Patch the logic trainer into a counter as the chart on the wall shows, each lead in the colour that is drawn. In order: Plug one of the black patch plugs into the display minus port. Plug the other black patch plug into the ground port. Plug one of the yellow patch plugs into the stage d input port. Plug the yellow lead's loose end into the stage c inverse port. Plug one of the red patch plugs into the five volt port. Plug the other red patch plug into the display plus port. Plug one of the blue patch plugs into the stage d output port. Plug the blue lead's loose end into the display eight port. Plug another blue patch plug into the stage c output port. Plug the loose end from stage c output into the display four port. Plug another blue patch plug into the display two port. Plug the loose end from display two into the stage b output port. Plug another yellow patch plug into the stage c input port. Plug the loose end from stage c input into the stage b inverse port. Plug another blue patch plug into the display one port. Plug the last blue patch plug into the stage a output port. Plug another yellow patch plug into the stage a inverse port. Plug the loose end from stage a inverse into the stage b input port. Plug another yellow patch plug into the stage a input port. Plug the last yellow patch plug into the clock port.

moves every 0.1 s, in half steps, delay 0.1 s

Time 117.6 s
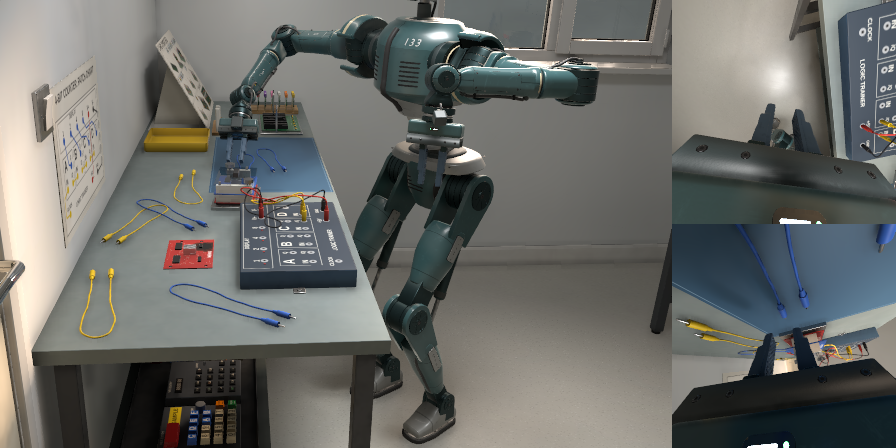C521 R433647742496571429600499494026e463571840 L555613607495599484405500532025e631563632

R499512502
hold
hold
hold
hold
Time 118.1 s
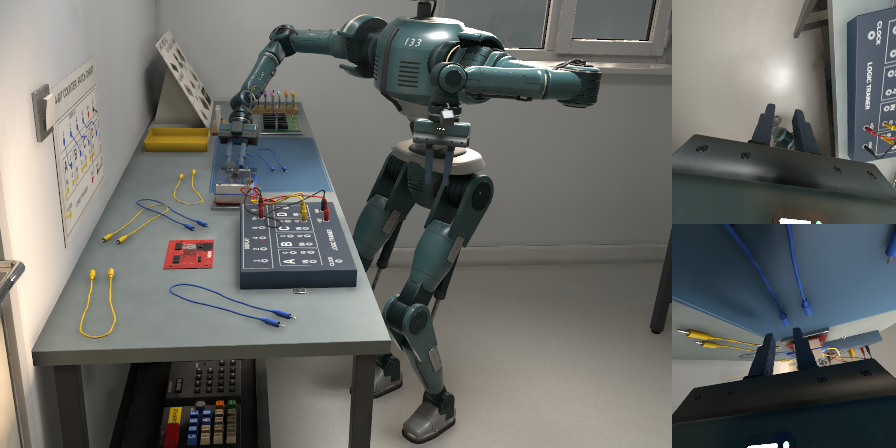C521 R433649743496571430600500494026e462570839 L556613606496599485405501531025e631563632

R499502497
R502506494499498502500
R501508491499496502500
R501508491500494500500
R503508492500494500500
